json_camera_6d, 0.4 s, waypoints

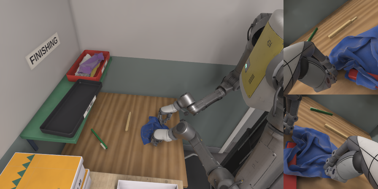R 142 190 1100, -16 82 55, -99 -17 -3, 0, tips 18 49 133, 25 57 136, 6 52 134, -11 51 131. L 95 282 978, -10 68 72, 97 24 -9, 0, tips 18 -46 132, 25 -55 135, 6 -52 134, -11 -55 132. Base. Camera 885, 4 -75 -66
{"right": {"position": [0.142, 0.190, 1.100], "rotation": [-0.067, 0.547, -0.834, -0.985, -0.169, -0.031], "gripper": 0.000, "thumb": [0.018, 0.049, 0.133], "index": [0.025, 0.057, 0.136], "middle": [0.006, 0.052, 0.134], "ring": [-0.011, 0.051, 0.131]}, "left": {"position": [0.095, 0.282, 0.978], "rotation": [0.234, -0.691, 0.683, 0.967, 0.236, -0.093], "gripper": 0.000, "thumb": [0.018, -0.046, 0.132], "index": [0.025, -0.055, 0.135], "middle": [0.006, -0.052, 0.134], "ring": [-0.011, -0.055, 0.132]}, "base": [0.000, 0.000, 0.000]}

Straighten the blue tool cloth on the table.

{"right": {"position": [0.143, 0.175, 1.089], "rotation": [-0.068, 0.547, -0.834, -0.985, -0.169, -0.031], "gripper": 0.000, "thumb": [0.020, 0.066, 0.125], "index": [0.022, 0.043, 0.130], "middle": [0.006, 0.049, 0.132], "ring": [-0.011, 0.051, 0.131]}, "left": {"position": [0.095, 0.268, 0.966], "rotation": [0.264, -0.689, 0.675, 0.961, 0.244, -0.126], "gripper": 0.025, "thumb": [0.015, -0.027, 0.133], "index": [0.026, -0.073, 0.136], "middle": [0.006, -0.070, 0.135], "ring": [-0.011, -0.069, 0.132]}, "base": [0.000, 0.000, 0.000]}
